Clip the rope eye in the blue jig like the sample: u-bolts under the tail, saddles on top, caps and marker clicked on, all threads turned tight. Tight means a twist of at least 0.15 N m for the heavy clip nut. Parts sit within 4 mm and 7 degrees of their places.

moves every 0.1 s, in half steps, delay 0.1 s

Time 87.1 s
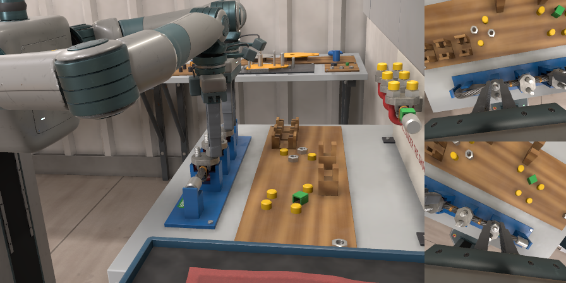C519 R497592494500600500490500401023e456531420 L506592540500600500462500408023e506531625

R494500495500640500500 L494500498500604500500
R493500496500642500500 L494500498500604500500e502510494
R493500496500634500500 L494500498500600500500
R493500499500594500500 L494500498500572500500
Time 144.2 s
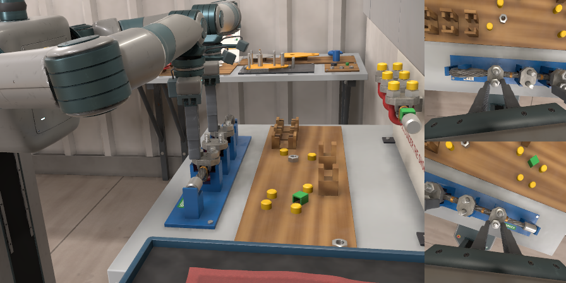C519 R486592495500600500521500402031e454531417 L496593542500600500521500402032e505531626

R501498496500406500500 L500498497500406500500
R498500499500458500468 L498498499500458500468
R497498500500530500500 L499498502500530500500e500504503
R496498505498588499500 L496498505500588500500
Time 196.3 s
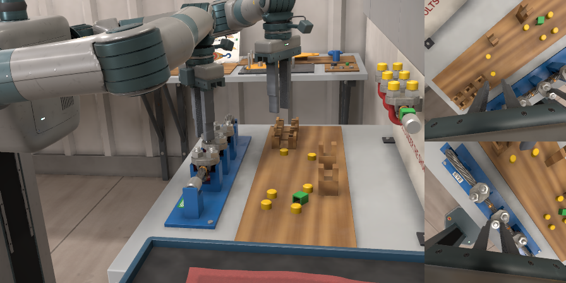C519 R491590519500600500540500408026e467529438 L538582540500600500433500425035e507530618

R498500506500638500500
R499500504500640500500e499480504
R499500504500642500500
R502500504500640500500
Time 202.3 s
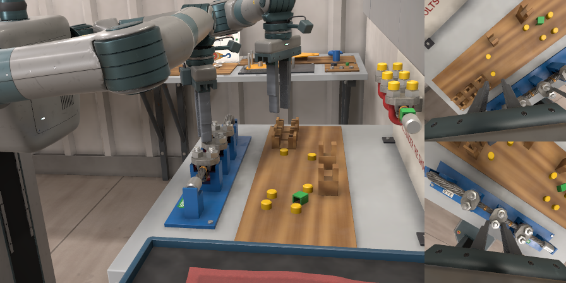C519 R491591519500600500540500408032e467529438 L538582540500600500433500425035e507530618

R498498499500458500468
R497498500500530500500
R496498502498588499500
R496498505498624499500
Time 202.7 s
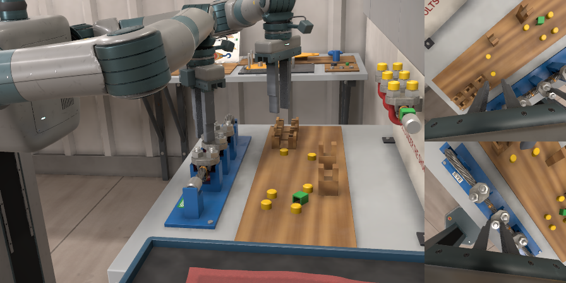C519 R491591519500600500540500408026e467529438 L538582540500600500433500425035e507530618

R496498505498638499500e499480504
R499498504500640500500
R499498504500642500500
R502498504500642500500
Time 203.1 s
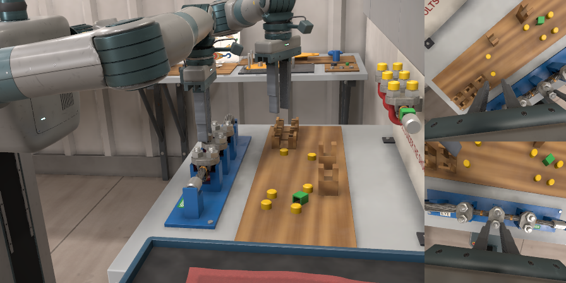C519 R491591520500600500460500408026e467526439 L538582540500600500433500425035e507530618

R502498504500634500500e499478507
R502498501500594500500
R500498500498542499510
R497498497500470500505
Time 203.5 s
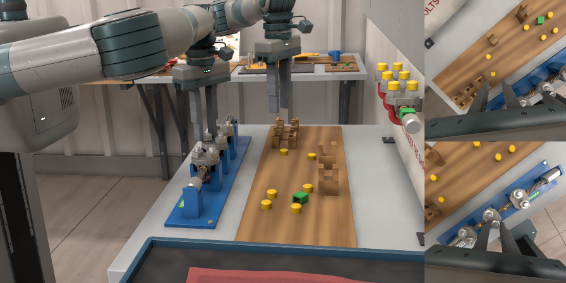C519 R491591520500600500415500448036e466523439 L538582540500600500433500425035e507530618

R494498498500412500500
R494498495500376500500
R495498493500362500500
R495498493500360500500
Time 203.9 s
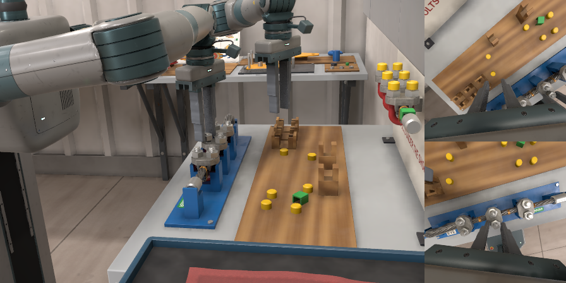C519 R491591520500600500460500408031e467526438 L538582540500600500433500425035e507530618

R495498493500360500500e501520496
R498498493500360500500e501516498
R499500494500366500500
R501500496500404500500
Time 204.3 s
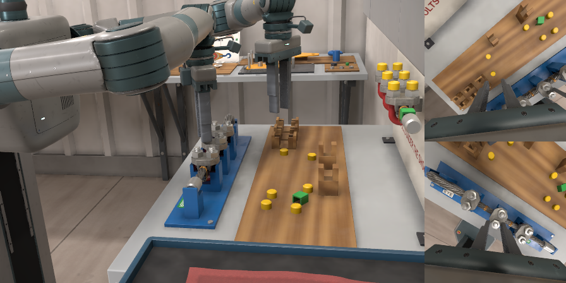C519 R491591519500600500540500408031e467529438 L538582540500600500433500425035e507530618

R500498497498458499468
R497498500498530499500
R495498503498588499500
R496498505500624500500
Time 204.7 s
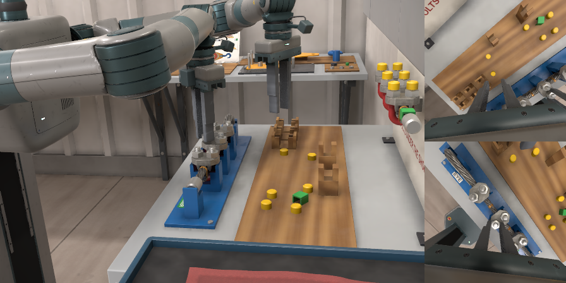C519 R491591519500600500540500408023e467530438 L538582540500600500433500425035e507530618

R496498505500638500500e499480504
R498498506500640500500
R499498504500642500500
R501498506500640500500
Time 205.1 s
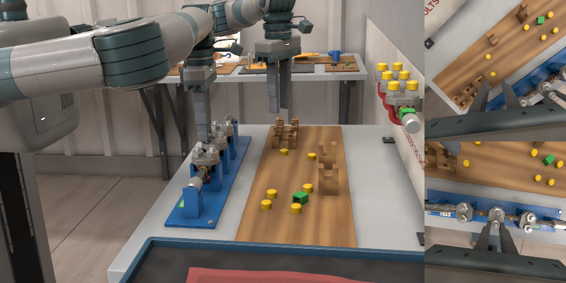C519 R491591520500600500460500408023e467526438 L538582540500600500433500425035e507530618

R502498504500634500500
R500498503500594500500
R499498502500542500510
R496498499500470500509e500502500
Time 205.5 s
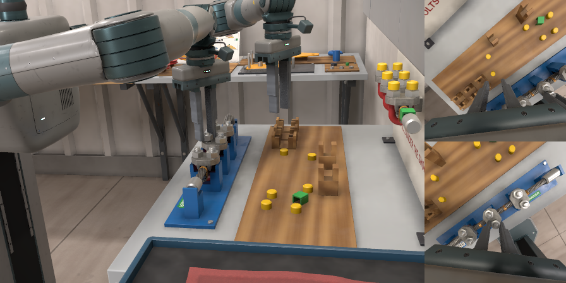C519 R491591520500600500415500447031e467524439 L538582540500600500433500425035e507530618

R495498496500412500500
R495498493500376500500
R495498493500364500500
R495500493500360500500
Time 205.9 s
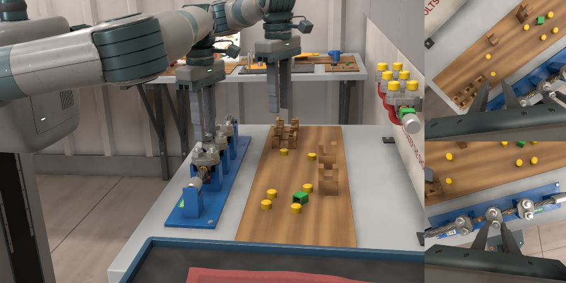C519 R491591520500600500460500408032e467526438 L538582540500600500433500425035e507530618

R497498495500360500500e501518496
R498498493500358500500
R499498494498366499500
R499500494498406499500
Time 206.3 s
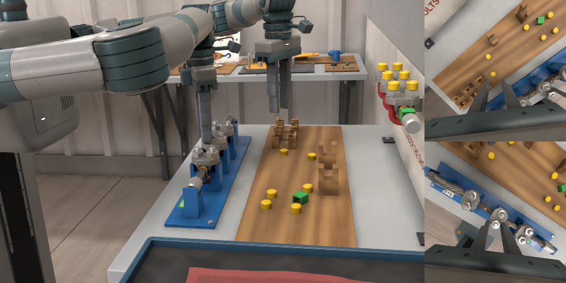C519 R491591519500600500540500409032e467529438 L538582540500600500433500425035e507530618

R500498497498458499468
R497498500500530500500
R495498503500588500500
R496498505500624500500e501486506
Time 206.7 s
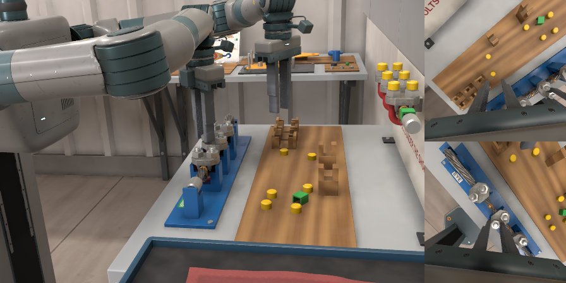C519 R491591519500600500540500408026e467530438 L538582540500600500433500425035e507530618

R496498505500638500500
R498498506500640500500
R499498504500642500500e499480504
R501498506500640500500
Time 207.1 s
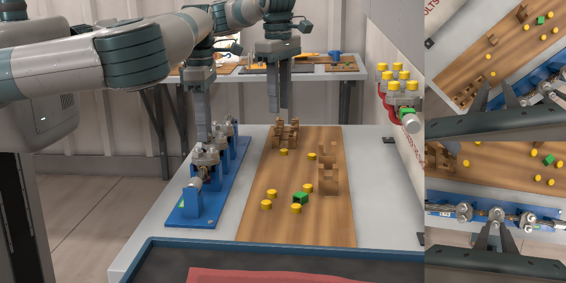C519 R491591520500600500470500405026e467527438 L538582540500600500433500425035e507530618

R502498504500634500500
R500498503500594500500
R500498500500550500500
hold
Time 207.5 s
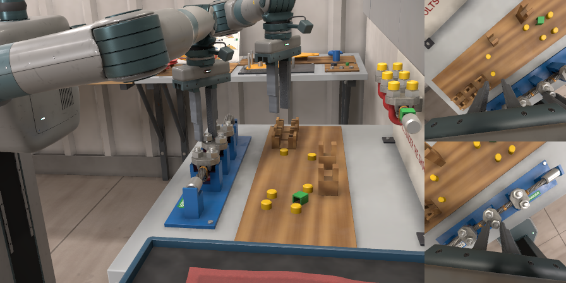C519 R491591520500600500414500448026e467524439 L538582540500600500433500425035e507530618

hold
hold
R496498499500454500510
R495498496500406500506
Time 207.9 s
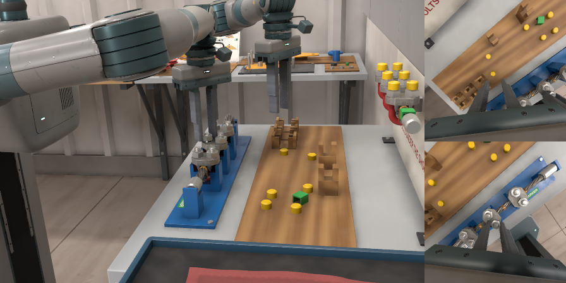C519 R491591520500600500416500445036e467524439 L538582540500600500433500425035e507530618

R494498495500372500500e501518496
R495498493500362500500
R495500493500360500500
R495500493500360500500
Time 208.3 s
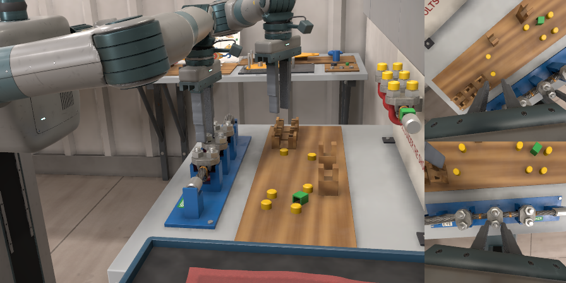C519 R491591519500600500480500402032e467527438 L538582540500600500433500425035e507530618

R498498493500360500500
R499498494500366500500
R500498497500404500500
R498498499500458500468
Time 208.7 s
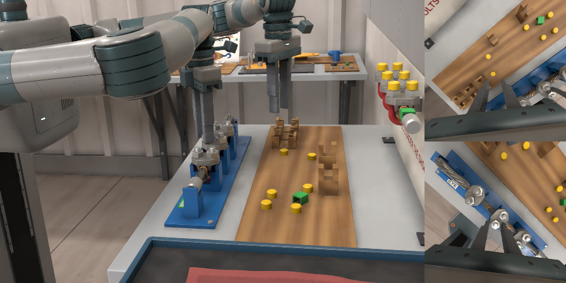C519 R491591518500600500553500415032e467531437 L538582540500600500433500425035e507530618

R497500500500530500500e500492503
R496498502498588499500
R496500505498624499500
R496500505500638500500
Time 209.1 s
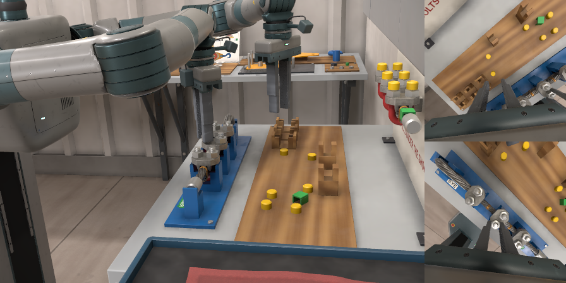C519 R491591519500600500531500405023e467529438 L538582540500600500433500425035e507530618

R498498506500640500500
R499498504500640500500e499478507
R501498506500640500500
R502498504500634500500
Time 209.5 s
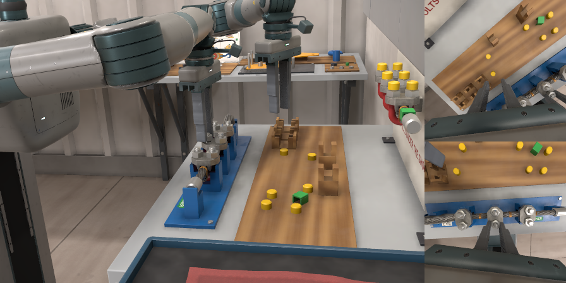C519 R491591520500600500442500419023e467525439 L538583540500600500433500425035e507530618

R500498503500596500500
R499498502500542500510
R496498499500470500509
R495498496500412500500
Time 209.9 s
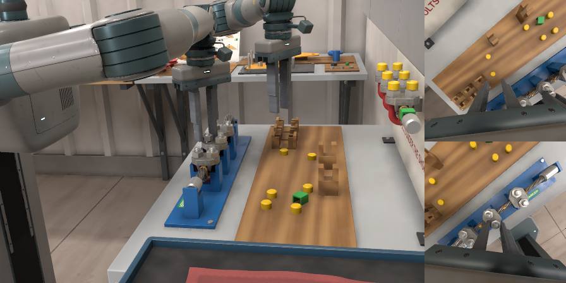C519 R491591520500600500415500447032e467524439 L538582540500600500433500425035e507530618

R495498493500376500500
R495500493500364500500e501522493
R495500493499360502500e501518496
R497498495500360500500e501520496
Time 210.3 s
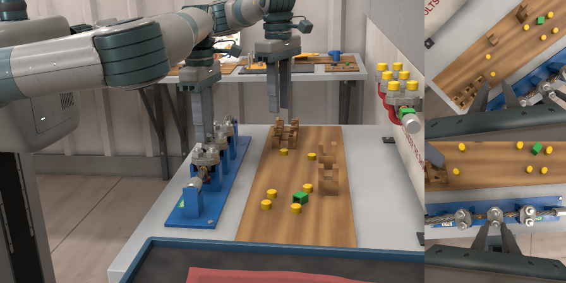C519 R491592519500600500479500402032e467527438 L538582540500600500433500425035e507530618

R498498493500358500500
R499498494500366500500
R499500494500406500500
R498498499500458500468
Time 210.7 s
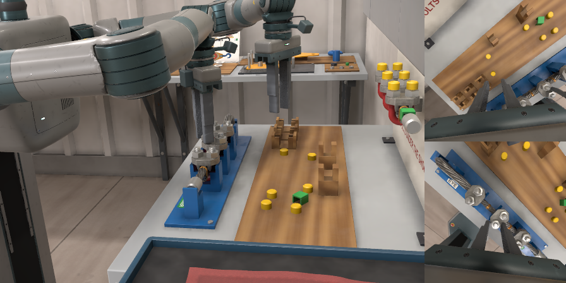C519 R491591518500600500553500415032e467531437 L538582540500600500433500425035e507530618

R497498500500530500500
R496498502500588500500e499486502
R496498505500624500500
R496498505500638500500
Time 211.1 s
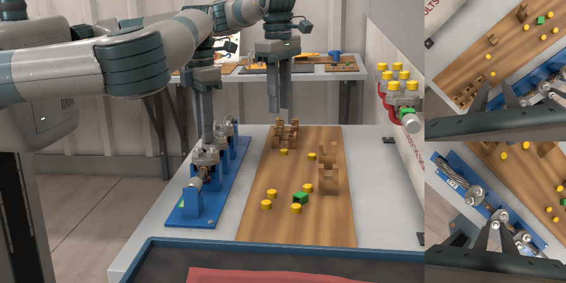C519 R491592519500600500521500402026e467529438 L538582540500600500433500425035e507530618

R498498506500640500500
R499498504500642500500
R501498506500640500500e501482508
R502498504500634500500
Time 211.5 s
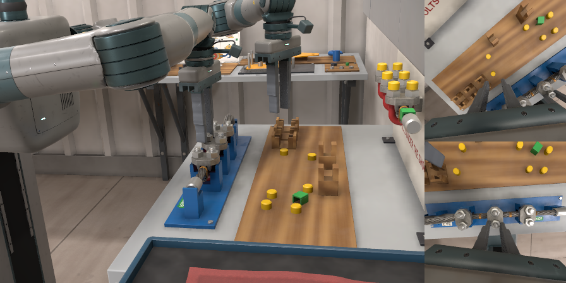C519 R491592520500600500442500419026e467526439 L538582540500600500433500425035e507530618

R500498503500594500500
R500498500500542500510
R497498497499470502506
R495498496499412502500
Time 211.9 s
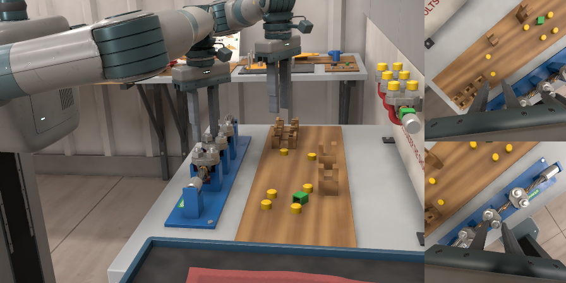C519 R491592520500600500415500447035e467524439 L538582540500600500433500425035e507530618

R494498495500376500500e501518496
R494498495500364500500e501518496
R495498493500360500500e501520496
R497498495500360500500e501522496
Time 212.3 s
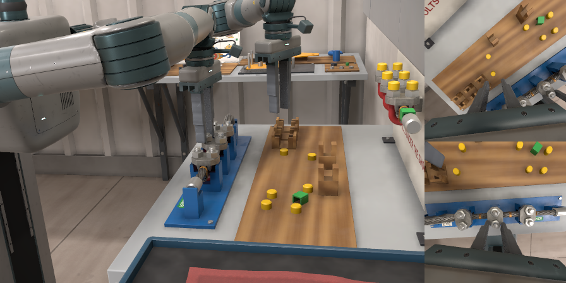C519 R491592519500600500479500402032e467527438 L538582540500600500433500425035e507530618

R498500493500358500500
R499500494500366500500
R499500494500406500500
R500498497500458500467
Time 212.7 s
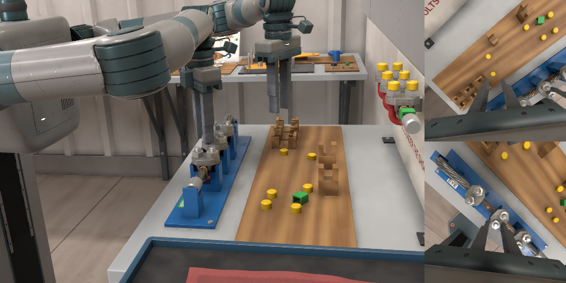C519 R491592518500600500553500415032e467531438 L538582540500600500433500425035e507530618

R497498500500530500500
R495498503500588500500
R496498505500624500500e501484506
R496498505500638500500
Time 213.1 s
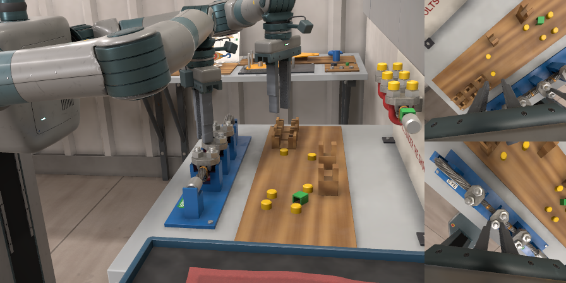C519 R491592519500600500521500402023e467530438 L538582540500600500433500425035e507530618

R498498506500640500500
R499498504500642500500
R501498506500640500500e499478507
R502498504500634500500
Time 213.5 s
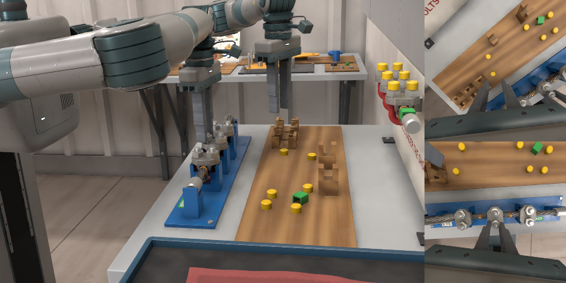C519 R491592520500600500442500419023e467526439 L538582540500600500433500425035e507530618

R500498503500594500500
R499498502500550500500
hold
hold
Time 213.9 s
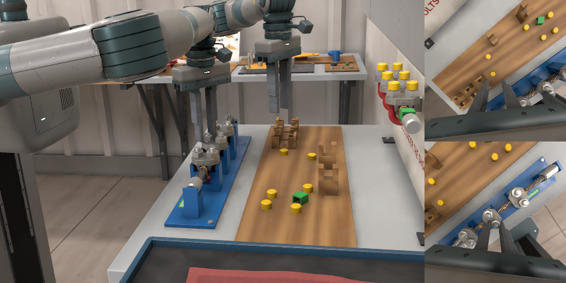C519 R491592520500600500414500450023e467524439 L538582540500600500433500425035e507530618

hold
hold
R497498497500454500510
R495498496500406500509
R494498495500372500500
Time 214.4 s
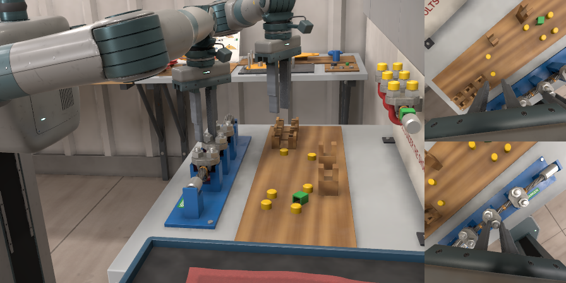C519 R491592520500600500421500439032e467525439 L538582540500600500433500425035e507530618

R495498493499362502500
R495500493499360502500e501516496
R498498493500360500500
R498498493500360500500
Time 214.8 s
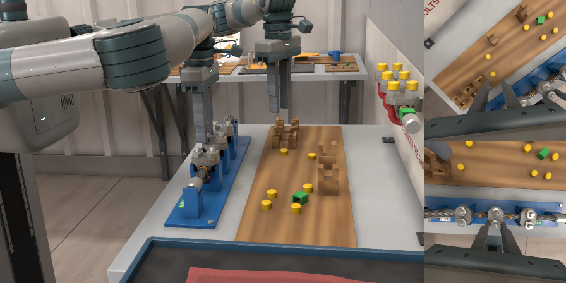C519 R491592519500600500490500401032e467528438 L538582540500600500433500425035e507530618

R499498494500366500500
R498500496500406500500
R498498499500458500468
R497498500500530500500
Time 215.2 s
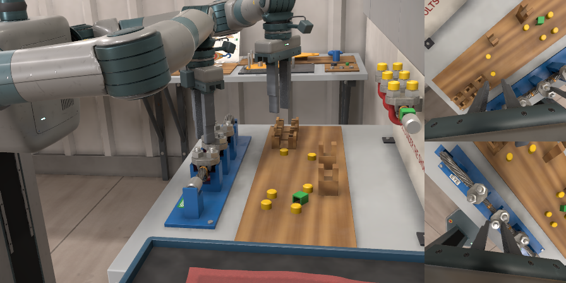C519 R491592518500600500556500417032e467531438 L538582540500600500433500425035e507530618

R496498502500588500500
R496498505500624500500
R496498505498638499500e501482506
R498498506500640500500
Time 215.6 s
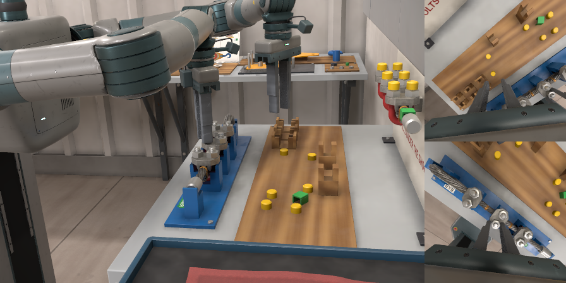C519 R491592519500600500511500401026e467529438 L538582540500600500433500425035e507530618

R499498504500640500500
R501498506500640500500e499478507
R502498504500634500500
R500498503500596500500
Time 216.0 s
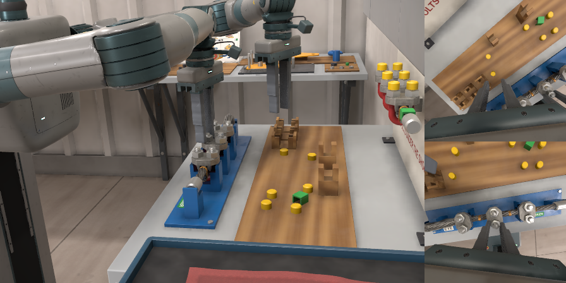C519 R491592520500600500434500425026e467525439 L538583540500600500433500425035e507530618

R500498500500542500510
R497498497500470500506
R495498496500412500500
R494498495500376500500
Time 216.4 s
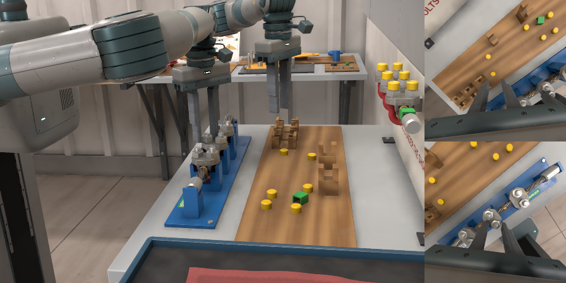C519 R491592520500600500421500438032e467525439 L538582540500600500433500425035e507530618

R494498495499362502500
R495500493500360500500e501520496
R497498495500360500500e501518496
R498500493500360500500
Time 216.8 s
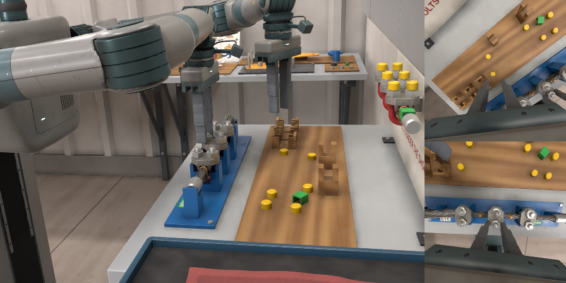C519 R491592519500600500490500401032e467529438 L538582540500600500433500425035e507530618

R499498494500366500500
R499498494500406500500
R500498497500458500468
R497500500498530499500
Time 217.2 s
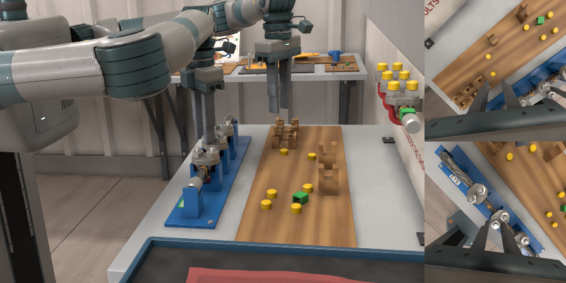C519 R491592518500600500556500417031e467531438 L538582540500600500433500425035e507530618

R496500502498588499500e499484502
R496500505498624499500
R496500505500638500500
R498500506500640500500
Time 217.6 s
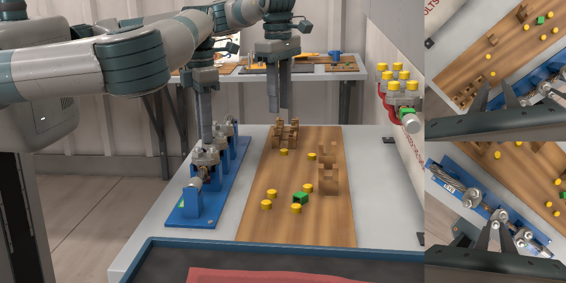C519 R491592519500600500511500401023e467528438 L538582540500600500434500425035e507530618

R499500504500640500500
R501500506500640500500
R502500504500634500500
R500500503500594500500e501488506
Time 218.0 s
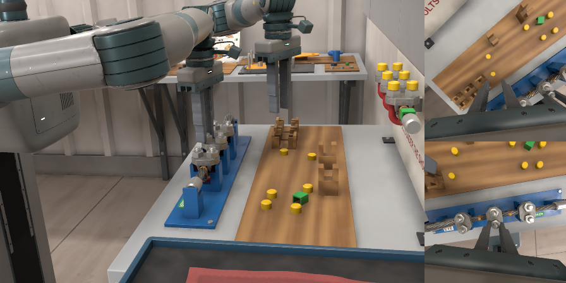C519 R491592520500600500434500425023e467526439 L538582540500600500433500425035e507530618

R500498500500542500510
R497498497500470500509
R495498496500412500500
R494498495500376500500
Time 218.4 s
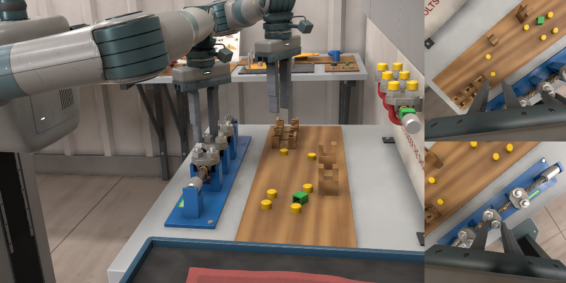C519 R491592520500600500422500438032e467525439 L538582540500600500433500425035e507530618

R494498495500364500500
R495498493500360500500e501518498
R498498493500360500500e499514494
R498500493500358500500
